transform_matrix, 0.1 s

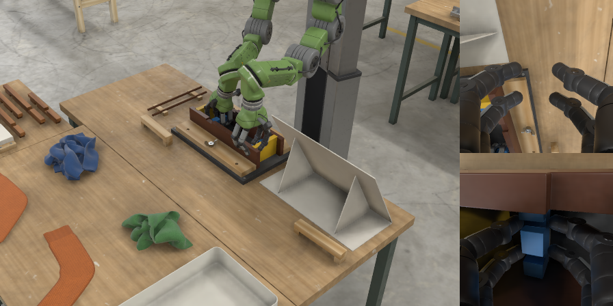R 373 -13 42, 10 -28 -96, -26 92 -29, 25, tips 19 -20 146, 18 21 146, -18 20 146, -18 -21 146. L 444 407 220, 0 0 -100, 99 11 0, 30, tips 19 23 146, 18 -23 146, -18 -23 147, -18 23 146. Base. Camera 1128 1676 1273, -35 -72 -60, -90 43 1
right matrix: -0.960 -0.263 0.100 0.373 -0.281 0.919 -0.278 -0.013 -0.019 -0.295 -0.955 0.042; gripper: 0.025; thumb: 0.019 -0.020 0.146; index: 0.018 0.021 0.146; middle: -0.018 0.020 0.146; ring: -0.018 -0.021 0.146
left matrix: -0.115 0.993 -0.001 0.444 0.993 0.115 -0.004 0.407 -0.004 -0.001 -1.000 0.220; gripper: 0.030; thumb: 0.019 0.023 0.146; index: 0.018 -0.023 0.146; middle: -0.018 -0.023 0.147; ring: -0.018 0.023 0.146
base: 0.000 0.000 0.000

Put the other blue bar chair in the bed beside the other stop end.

right matrix: -0.959 -0.264 0.100 0.374 -0.282 0.919 -0.276 -0.013 -0.019 -0.293 -0.956 0.044; gripper: 0.028; thumb: 0.019 -0.023 0.146
left matrix: -0.114 0.993 -0.001 0.444 0.993 0.114 -0.003 0.406 -0.003 -0.001 -1.000 0.220
